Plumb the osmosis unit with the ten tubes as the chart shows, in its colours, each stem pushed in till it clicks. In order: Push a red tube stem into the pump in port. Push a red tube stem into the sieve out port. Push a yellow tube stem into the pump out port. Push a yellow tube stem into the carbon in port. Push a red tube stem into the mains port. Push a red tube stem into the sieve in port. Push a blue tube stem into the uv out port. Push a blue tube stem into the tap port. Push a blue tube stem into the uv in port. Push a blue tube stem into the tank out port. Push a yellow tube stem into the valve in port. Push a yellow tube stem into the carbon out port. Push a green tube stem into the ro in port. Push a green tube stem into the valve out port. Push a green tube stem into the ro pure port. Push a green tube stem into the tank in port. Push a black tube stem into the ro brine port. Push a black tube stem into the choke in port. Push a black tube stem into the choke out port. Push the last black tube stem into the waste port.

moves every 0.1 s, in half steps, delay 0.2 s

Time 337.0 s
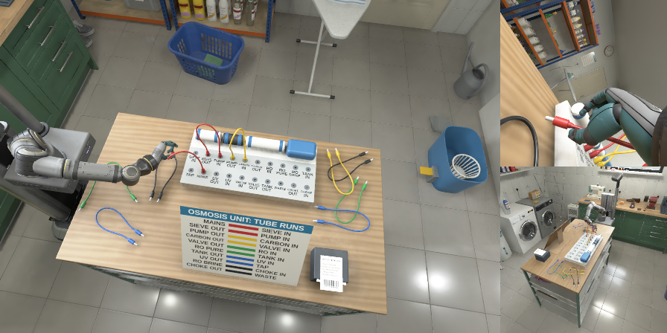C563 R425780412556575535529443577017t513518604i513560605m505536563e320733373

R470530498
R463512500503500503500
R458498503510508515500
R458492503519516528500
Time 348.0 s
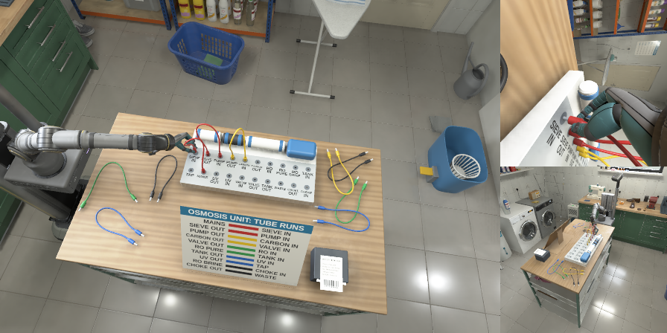C563 R448778415564574478533500594003t513528604i513548606m505538553e334731396

R502504499504500514500
R503506497503500511500i506472484
R503510497
R502512499
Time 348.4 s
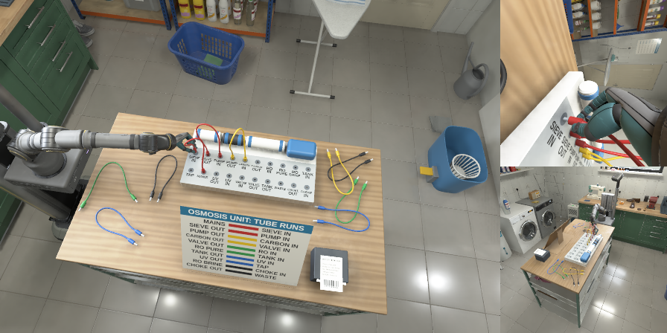C563 R448778415559578479533500594002t512528604i513548606m505538553e336734398

R502516499
R501518498
R499518498
R497520495
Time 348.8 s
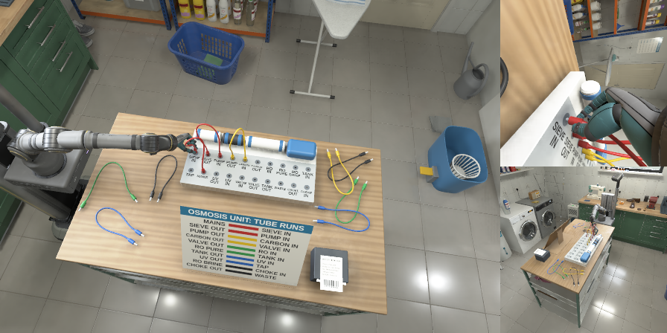C563 R449779415558578479533500594002t512528604i513548606m505538553e337735398

R500522494
R500524492
R502528492
R504530493
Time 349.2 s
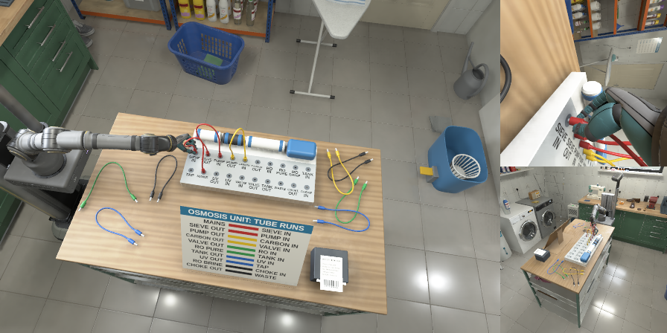C563 R448780415559578479533500594002t510528604i513548606m505538553e337734397

hold
R504524495
R504522495499500502500
hold
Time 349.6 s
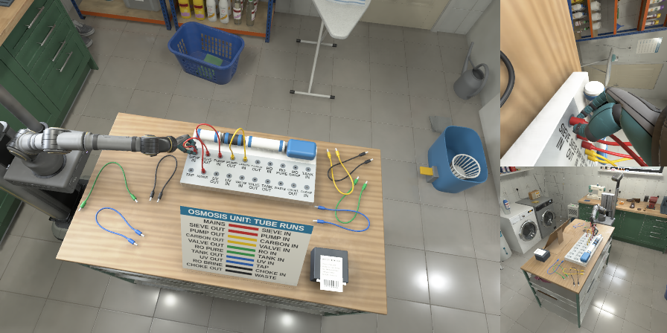C563 R448781414559578479533500594002t510529604i513548606m505538553e337735397

R504518495
R503510497
R503508497
hold
hold
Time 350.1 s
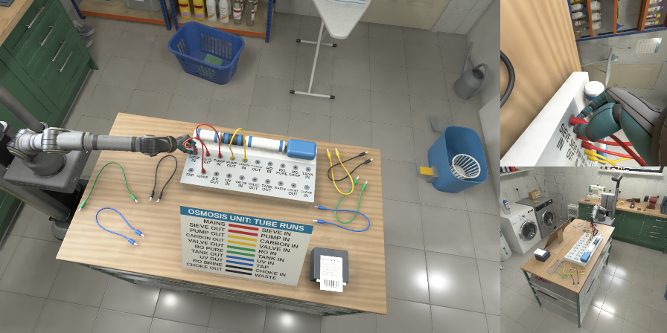C563 R448781414559578479534499594002t510528604i513548606m505538553e336735397

Rt504520492i504479490
Rt501506498i501494498
Rt500499500i500501500
Rt500499500i500501500
Rt501498500i500501500
R501500498t501498500i500501500
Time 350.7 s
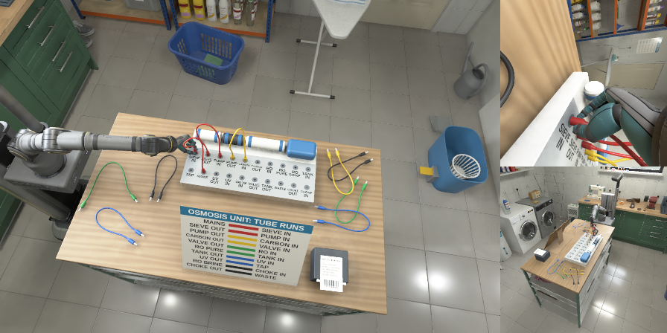C563 R448782414558579479533500594005t509527604i513550606m505538553e337735397

Rt501494500i499507499m500500502
Rt502492500i500511499m500498503
Rt502494500m500499506
Ri500504500m500500504
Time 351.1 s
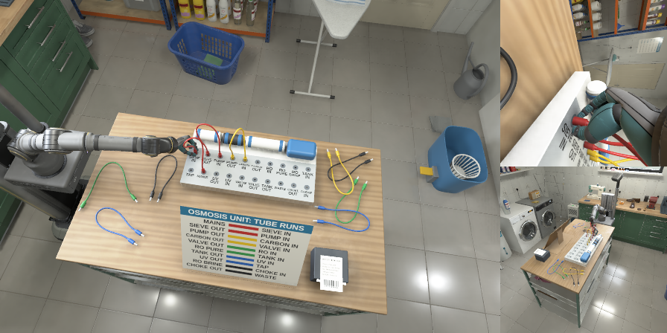C563 R448783414558579479533500594011t510523604i513554605m505538554e337735397

R498496499m500500505
R494486500m500500504
R489470503m500500502
R482450505m500500502
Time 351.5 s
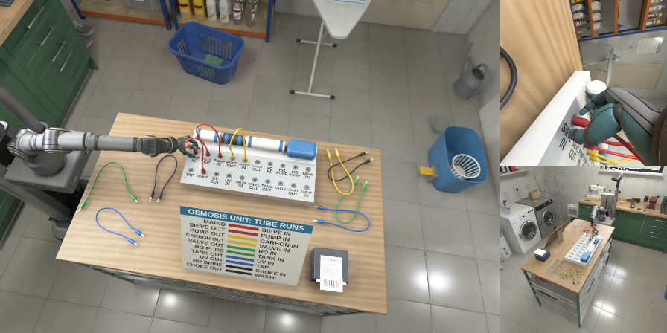C563 R448782414558579479533500594018t512518604i513561605m505536560e336735397

R477434506498498501500
R473416509489494501500
R470406510476486504500
R467406514462476504500
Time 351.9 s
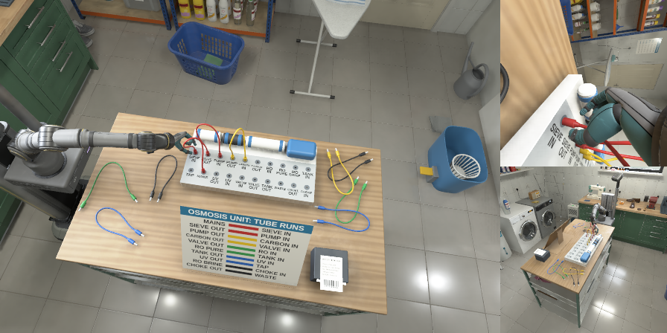C563 R445773415558578479533501594018t512518604i513561605m505536562e333729398

R465414513451468505500
R456428502445464505500
R447440489442464506500
R436458469441462508500
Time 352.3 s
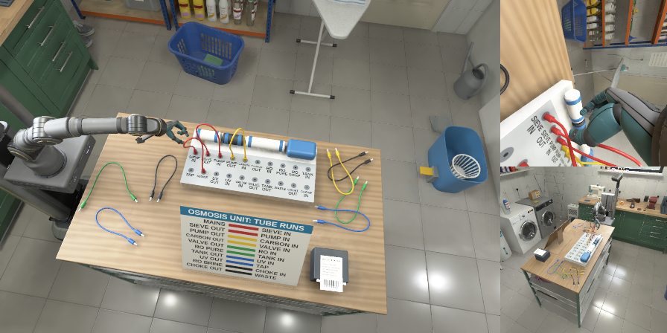C563 R440757417561573470518524595018t512518604i513561605m505536562e331725404

R432476456443462509500
R428494444443462509500
R428506438443464511500
R431512437442464513500
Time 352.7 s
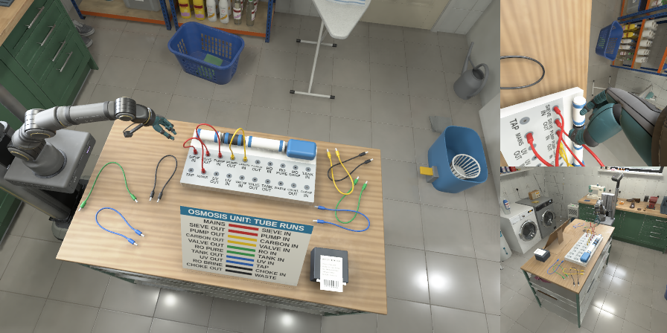C563 R429750412567563461496556583018t512518604i513561605m505536562e323718405

R433516435444464513500
R435518436444464515500
R435520436444464515500
R437522436443466519500
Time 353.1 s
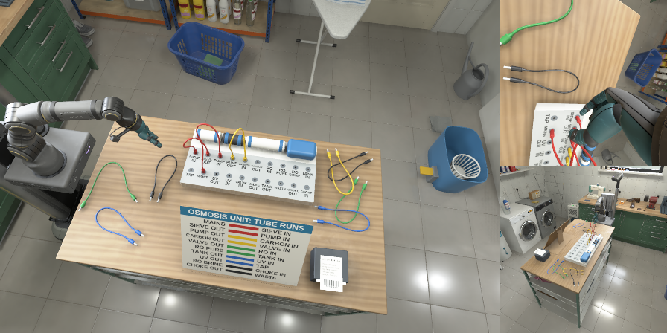C563 R417752400573553456476579556018t512518604i513561605m505536562e312711406

R439524435445466520500
R439526435444468522500
R440526433445468524500
R442524434445470526500
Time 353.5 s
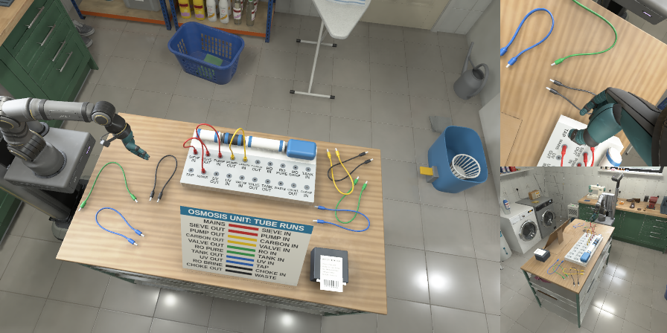C563 R406755389577545456459589519018t512518604i513561605m505536562e303707409

R444524432445470526500
R446526433446472528500
R447526431446472530500
R451528432447474533500
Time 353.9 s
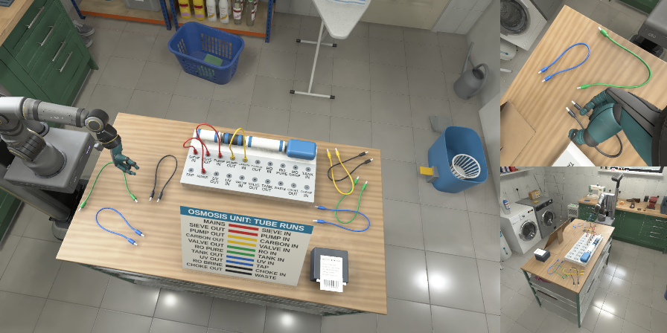C563 R396760377580542456446582480018t512518604i513561605m505536562e296705411

R454528429447474533500
R458530428448476535500
R465532426448476537500
R476534423449476540500
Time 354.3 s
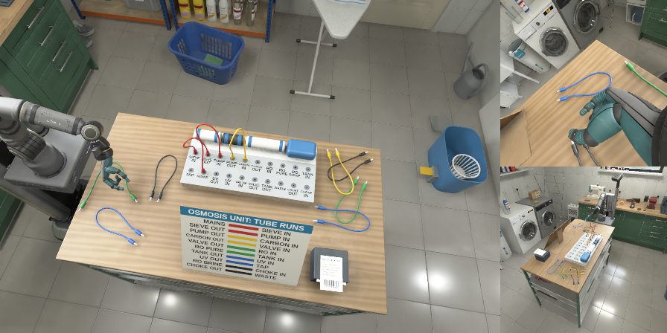C563 R387765365579543456439558447018t512518604i513561605m505536562e294705412

R491540423451478540500
R502544421453478543500
R511548426456480539500
R516556436469486529500
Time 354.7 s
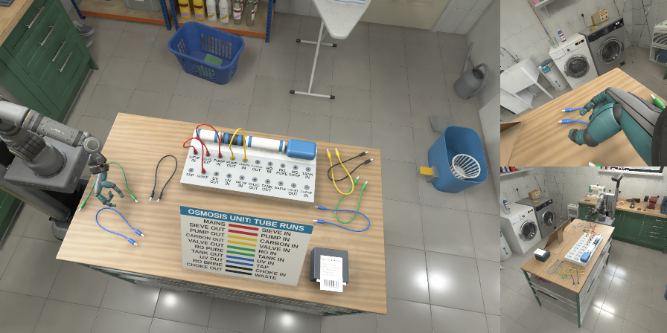C563 R383771351575547453438523425018t512518604i513561605m505536562e299706408

R522564452484492514500
R521560469
R516550482
R509528490
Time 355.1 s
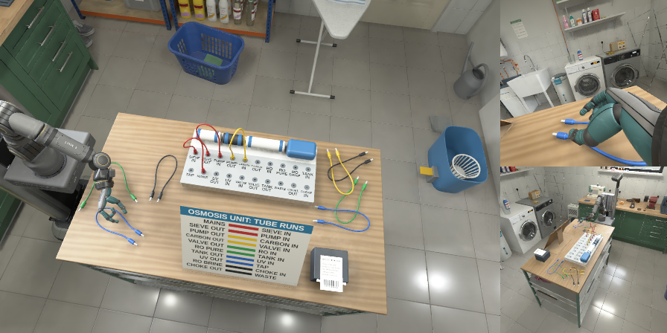C563 R386781341571551451443499418018t512518604i513561605m505536562e310711401

hold
hold
hold
R519510485
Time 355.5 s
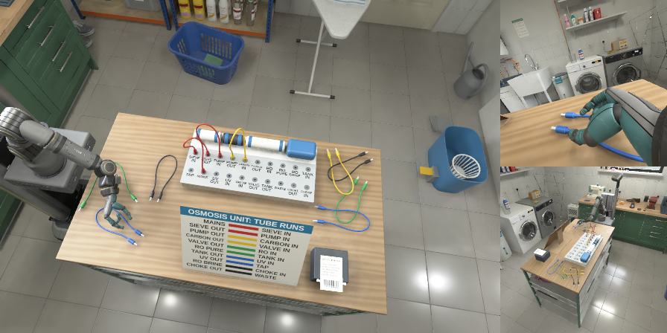C563 R387786339571550451443499418018t512518604i513561605m505536562e313712400

R539520472501498498500
R548530464
R542532470
R526528480
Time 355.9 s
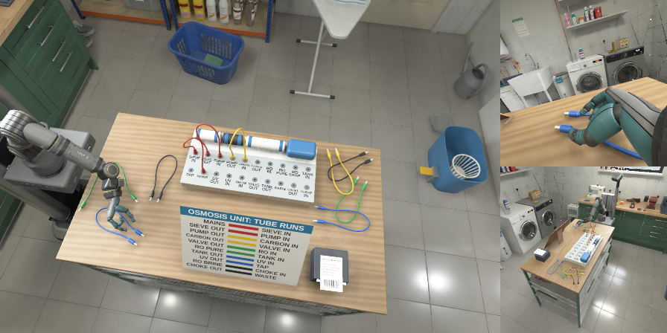C563 R393789335571550451444500417018t512518604i513561605m505536562e317716397

R516524488
R508518494
R503514497
hold
